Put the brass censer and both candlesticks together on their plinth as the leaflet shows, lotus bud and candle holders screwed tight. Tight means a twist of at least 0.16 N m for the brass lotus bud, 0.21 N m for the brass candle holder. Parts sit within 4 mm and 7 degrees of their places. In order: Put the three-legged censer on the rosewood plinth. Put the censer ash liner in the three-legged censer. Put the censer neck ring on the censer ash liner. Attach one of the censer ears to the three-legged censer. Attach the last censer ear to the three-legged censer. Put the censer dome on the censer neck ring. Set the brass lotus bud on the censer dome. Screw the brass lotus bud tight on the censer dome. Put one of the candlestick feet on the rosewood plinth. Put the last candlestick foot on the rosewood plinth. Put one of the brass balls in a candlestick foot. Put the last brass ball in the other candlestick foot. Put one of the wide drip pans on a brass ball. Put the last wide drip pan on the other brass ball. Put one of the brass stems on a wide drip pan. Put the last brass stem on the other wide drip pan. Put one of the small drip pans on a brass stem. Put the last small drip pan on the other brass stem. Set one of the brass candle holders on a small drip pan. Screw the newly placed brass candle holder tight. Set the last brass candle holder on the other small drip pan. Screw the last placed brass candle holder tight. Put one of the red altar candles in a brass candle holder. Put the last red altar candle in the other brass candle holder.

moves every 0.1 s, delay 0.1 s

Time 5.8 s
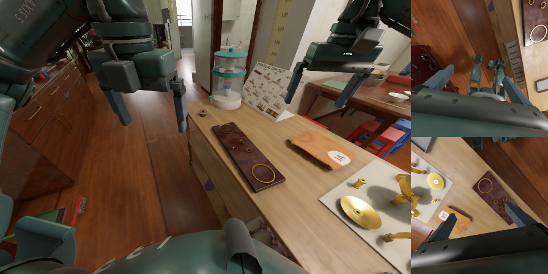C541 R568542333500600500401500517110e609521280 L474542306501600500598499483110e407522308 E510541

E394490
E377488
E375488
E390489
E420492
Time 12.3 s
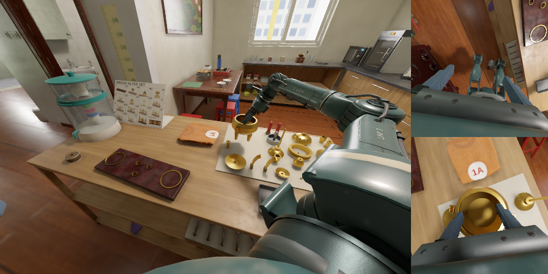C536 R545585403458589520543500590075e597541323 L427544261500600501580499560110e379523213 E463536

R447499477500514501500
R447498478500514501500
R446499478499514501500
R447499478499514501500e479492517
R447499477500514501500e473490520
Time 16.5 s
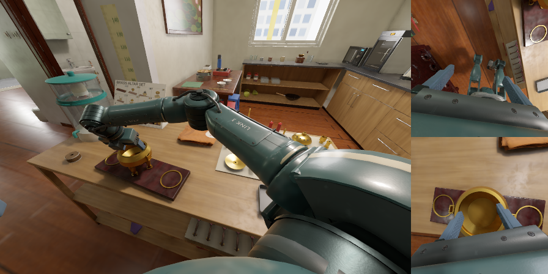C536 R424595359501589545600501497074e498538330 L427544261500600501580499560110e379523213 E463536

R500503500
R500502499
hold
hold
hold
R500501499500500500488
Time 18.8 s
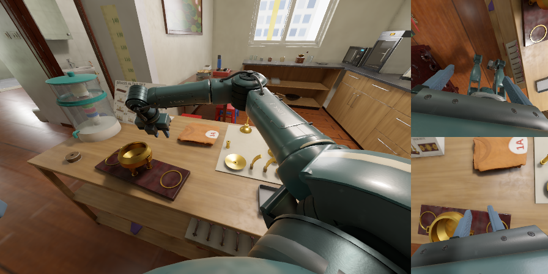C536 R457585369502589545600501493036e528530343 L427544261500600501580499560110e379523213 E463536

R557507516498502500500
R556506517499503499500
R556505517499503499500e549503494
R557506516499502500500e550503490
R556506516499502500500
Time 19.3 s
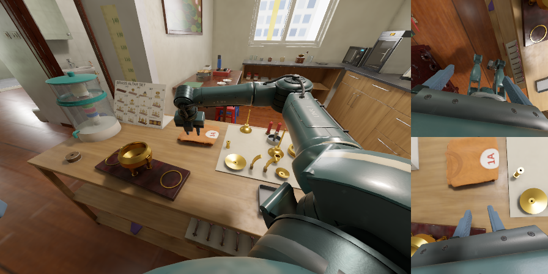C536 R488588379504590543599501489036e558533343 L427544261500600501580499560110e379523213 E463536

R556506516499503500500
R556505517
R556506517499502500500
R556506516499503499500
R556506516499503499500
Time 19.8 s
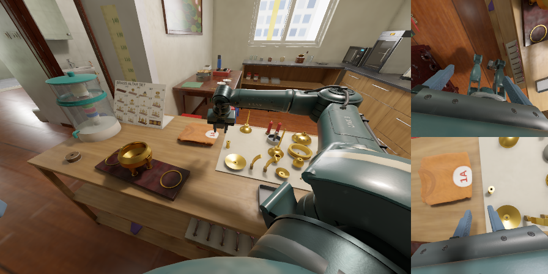C536 R520591389505591541599501484036e583538334 L427544261500600501580499560110e379523213 E463536

R556506517499502500500
R557506517500502500500
R556505516500502500500
R555505516499502500500
R556506517499503500500
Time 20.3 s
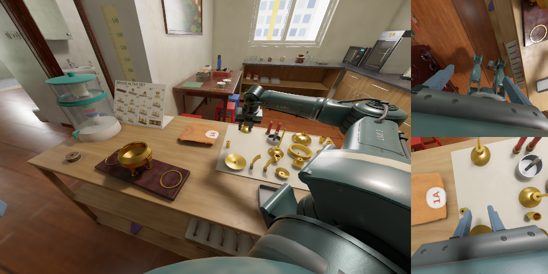C536 R551594398507592539598501480036e598542323 L427544261500600501580499560110e379523213 E463536

R556506517500503500500
R555505516500502500500
R556505516499502500500
R556505517499502500500
R553505516500502500500
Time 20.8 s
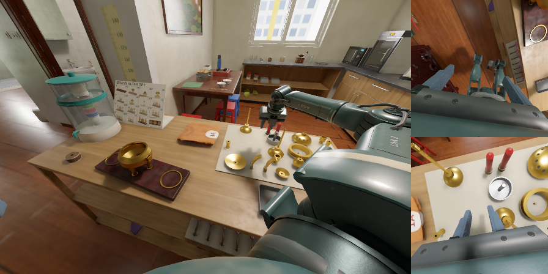C536 R582598408508593537597501476036e603543317 L427544261500600501580499560110e379523213 E463536

R549505515500502500500
R537504511500502500500
R523502507
R509500504
R502500501
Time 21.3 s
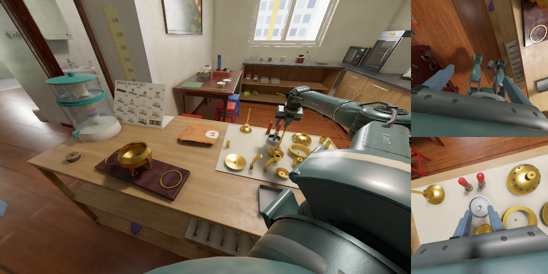C536 R603600414508593536596502473036e601543319 L427544261500600501580499560110e379523213 E463536

hold
hold
R498505502
R496511504
R496519505
R498524503
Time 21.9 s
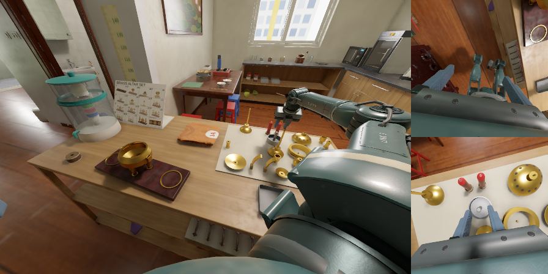C536 R602602415509593536596501473036e600544320 L427544261500600501580499560110e379523213 E463536

R499523502
R500519500
R499515500
R500510500
R500505500
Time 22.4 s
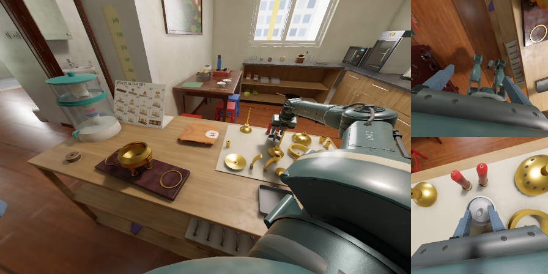C536 R601614416508593536596502473036e597545323 L427544261500600501580499560110e379523213 E463536

hold
hold
R500500500500500500470
hold
hold
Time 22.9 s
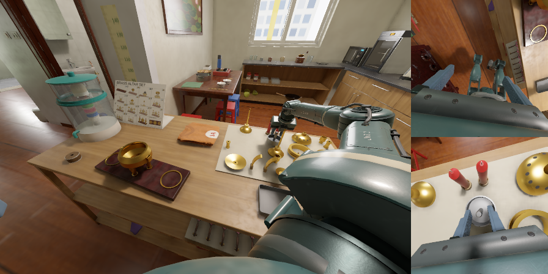C536 R601615416508593536596502473031e597545323 L427544261500600501580499560110e379523213 E463536

hold
hold
hold
hold
hold
R499493500
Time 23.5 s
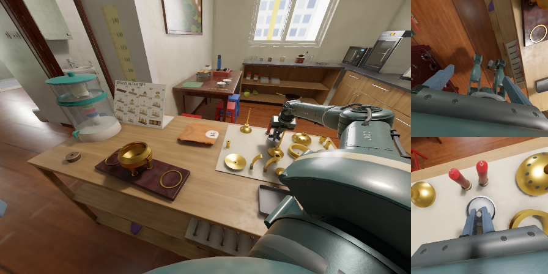C536 R601615416509593536596502473012e597545323 L427544261500600501580499560110e379523213 E463536

R498485499
R495475498
R489467496
R476467492
R463471487
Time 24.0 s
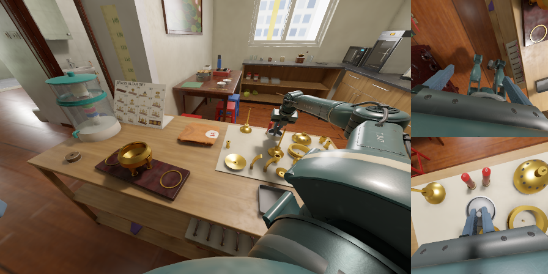C536 R597603415509593536596501473012e600544321 L427544261500600501580499560110e379523213 E463536

R453479483500499500500
R448487480
R446491480
R445492480499499500500
R444493479
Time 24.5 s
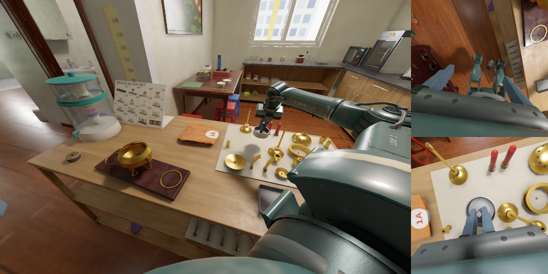C536 R570593404509592537597501474012e603543317 L427544261500600501580499560110e379523213 E463536

R445493479
R445493480
R445492480500499500500e483495517 Le500500500
R446492480e480493518
R446491480
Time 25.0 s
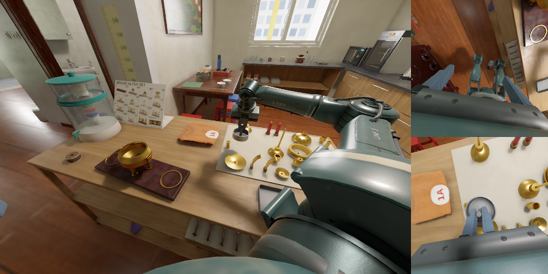C536 R537588391509592537597500475012e594541327 L427544261500600501580499560110e379523213 E463536

R446493480499499500500
R445492480
R446492480
R447492480500499501500e462491519
R446492480e460490517
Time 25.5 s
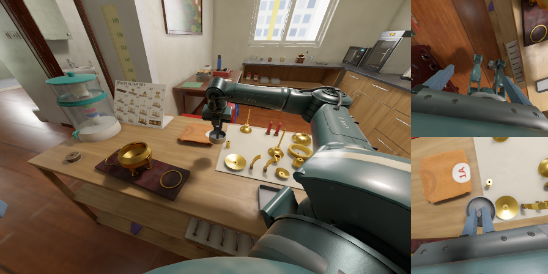C536 R510585381509593537597500476012e579539336 L427544261500600501580499560110e379523213 E463536

R446491480500499500500e454491516
R446491480e453492513
R446491480e450493510
R446492480e450492506
R446492480500499501500
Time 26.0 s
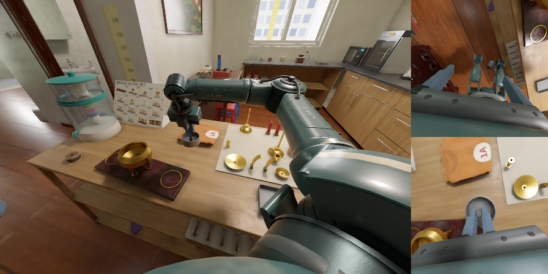C536 R480580369508593537597500477012e554534344 L427544261500600501580499560110e379523213 E463536

R446491481
R445491480500499500500
R446492480
R447492480
R446491480501499501500
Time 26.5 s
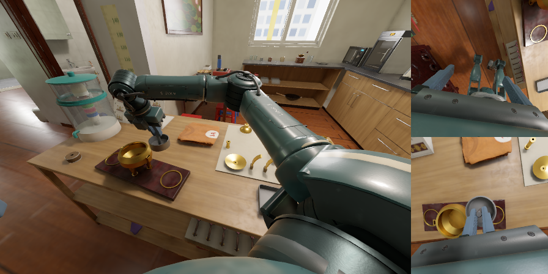C536 R450576357508593536598500478012e524531342 L427544261500600501580499560110e379523213 E463536

R447492481
R448496482
R454501484500499500500
R471508490
R488513496
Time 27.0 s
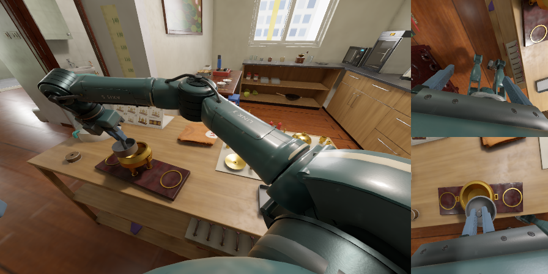C536 R423574347508593536598499479012e496530327 L427544261500600501580499560110e379523213 E463536

R497510500
hold
R500500501
hold
hold
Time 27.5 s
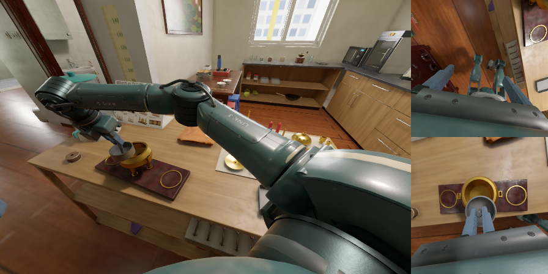C536 R421578346508593536598500480012e493532325 L427544261500600501580499560110e379523213 E463536

hold
R502500507
R504501515
R505503522501500501500
R505504525
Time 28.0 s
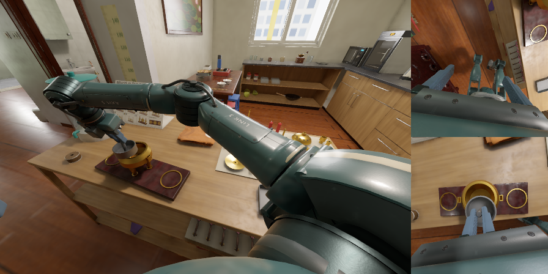C536 R422578351507593536598500480012e493532326 L427544261500600501580499560110e379523213 E463536

R504506519
R503508510
R501508504
R500506501
R500507500
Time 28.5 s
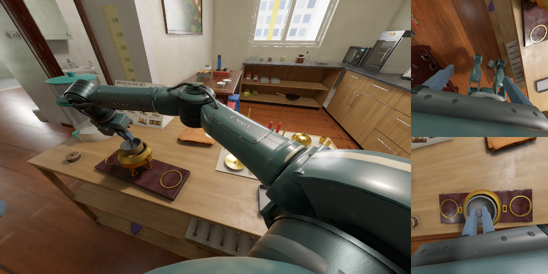C536 R424582358507593537598501480012e495534328 L427544261500600501580499560110e379523213 E463536

R500512500
R500520500
R500527500
R500526500
R500521500
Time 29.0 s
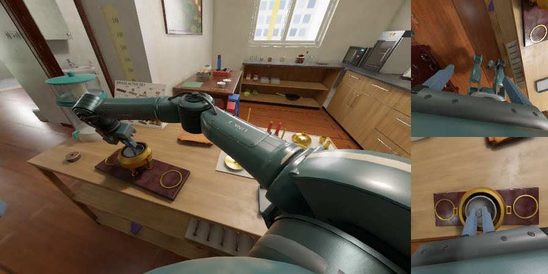C536 R424593358507593537598501479012e495539328 L427544261500600501580499560110e379523213 E463536

R500513500
R500508499
R500503499
hold
hold
R500502500500500500516
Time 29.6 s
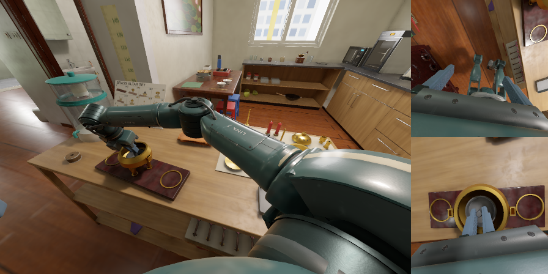C536 R424598358507593537598501480012e495542328 L427544261500600501580499560110e379523213 E463536

hold
R500500500
hold
hold
hold
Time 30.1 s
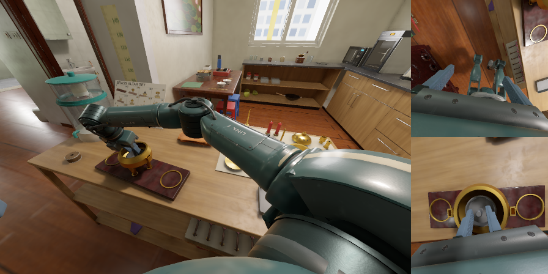C536 R424598358507593537598501480028e495542328 L427544261500600501580499560110e379523213 E463536

R500492501
R500482501
R500474500
R502469500
R508466501
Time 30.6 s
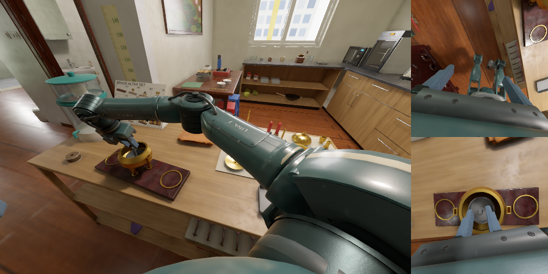C536 R424589358507593537598501480028e495539328 L427544261500600501580499560110e379523213 E463536

R518468503500500500526
R535478505
R551489507500501500500
R559497509500501499500
R561500509500501499500
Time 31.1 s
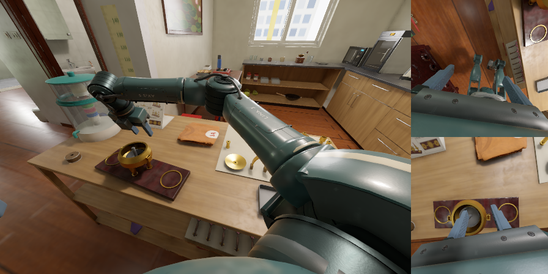C536 R442577361506592538598502479054e511531337 L427544261500600501580499560110e379523213 E463536

R560501508
R560501508501501499500
R560501508e557501504
R560502508e558500499
R559501508500501499500
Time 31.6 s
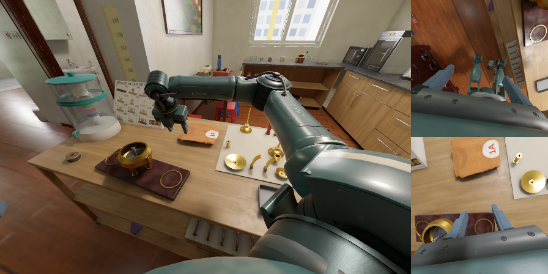C536 R475577366507591540598502478054e544532344 L427544261500600501580499560110e379523213 E463536

R560501509
R560501509
R560501509501501499500
R559501508
R559501508
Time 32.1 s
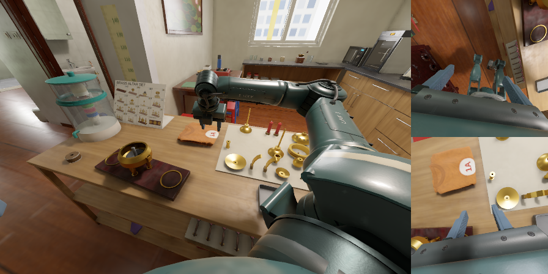C536 R509577372509591541597501477054e575535338 L427544261500600501580499560110e379523213 E463536

R559501509501501500500
R559501508
R559501508
R558500509501501499500
R558500509
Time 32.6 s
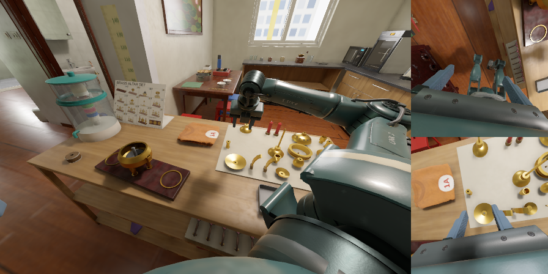C536 R541577377509590542597501476054e600541320 L427544261500600501580499560110e379523213 E463536

R559500508e523512465
R559501509501501499500e519512468
R558501509e516511470
R558500509e512510474
R559500508501501499500
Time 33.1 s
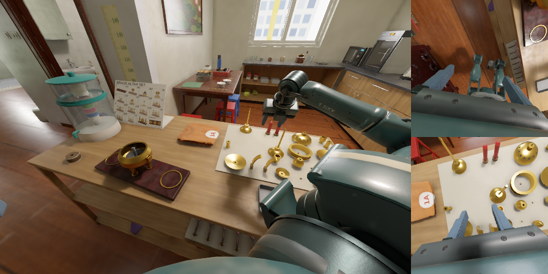C536 R574578382511589543597501475054e613547302 L427544261500600501580499560110e379523213 E463536

R559501509
R559501509
R559500509502500500500
R559501508502501499500e502505493
R557506508501501499500
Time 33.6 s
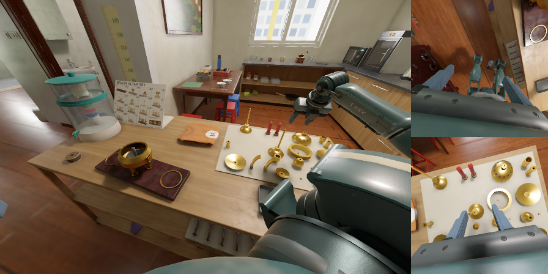C536 R611578388512589545596501474054e617551292 L427544261500600501580499560110e379523213 E463536

R550515508
R530532505
R512547502e501506493
R502552500e500510495
R499550500
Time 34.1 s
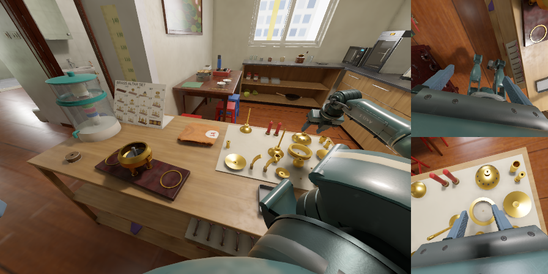C536 R625594390512588545596501473054e617552291 L427544261500600501580499560110e379523213 E463536

R499538500501500500500
R500524500
R499510500
R499502500
hold
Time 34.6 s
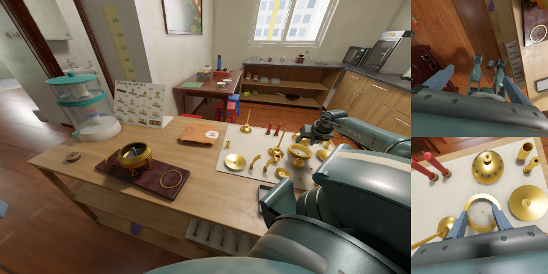C536 R625610391512588546596501473054e617554290 L427544261500600501580499560110e379524213 E463536

hold
R500506500
R500512500
R500519501
R500524501
R501522500500501500500e498504504
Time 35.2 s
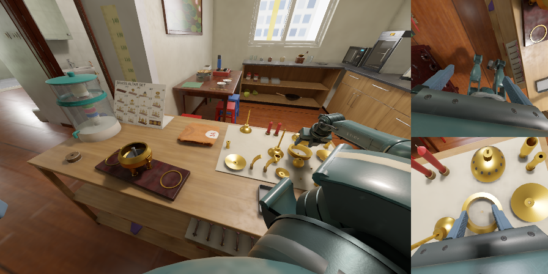C536 R625615391512588546596501474054e616554291 L427544261500600501580499560110e379524213 E463536

R500518499500501500522e499504503
R500514500e499502503
R500510500e499501503
R500506500e499501502
hold
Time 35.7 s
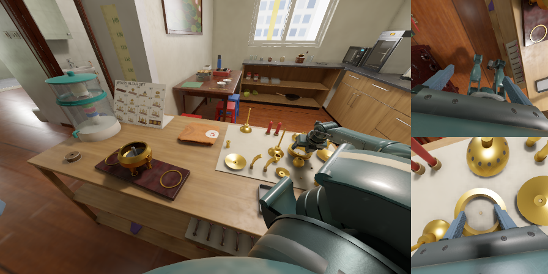C536 R625623391512588546596501473065e616555293 L427544261500600501580499560110e379523214 E463536

hold
hold
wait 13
R500505499
R500499499
R500490499
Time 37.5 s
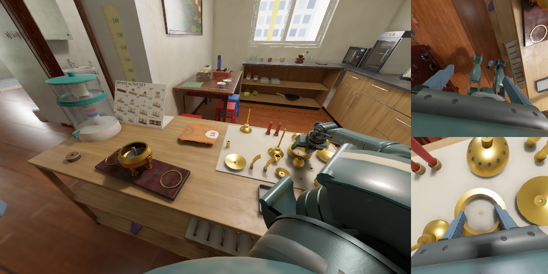C536 R625623391512588546596501472066e616555293 L427544261500600501580499560110e379523214 E463536

R499475500
R499461500e502498495
R500453500e502497495
R500447501e502494496
R499445500e501494501
